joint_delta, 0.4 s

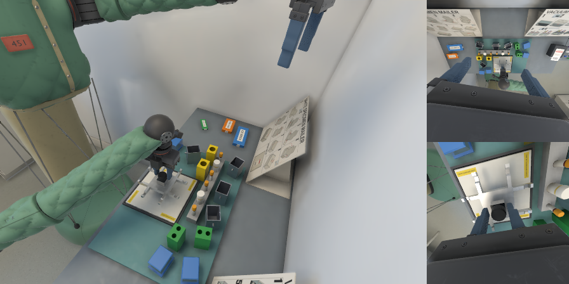R joints 46 20 -60 110 -128 112 148, 641 48 122, 0 0 -100, 97 25 0, 40. L joints 105 29 -81 72 98 -109 46, 912 159 609, 0 0 -100, 0 -100 0, 110. Torso joints 753. Base. Camera 1001 -279 740, -35 64 -68, 82 56 11

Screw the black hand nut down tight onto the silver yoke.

R586542400503580418165500 L500501500502500500501500 T501 B500500500
